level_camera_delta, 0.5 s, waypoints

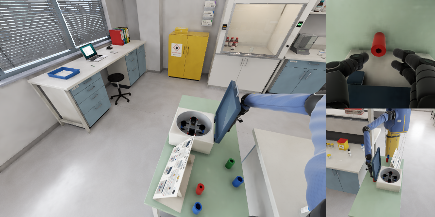R 528 885 779, -30 95 10, -30 0 -95, 53, tips 0 -38 177, 15 37 179, -15 37 178. Base. Head -11 40. Camera 1022, 0 65 76, 100 1 0

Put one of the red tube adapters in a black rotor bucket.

R489547511500499500499t500500500i500500500m500500500 B500500500 E501500
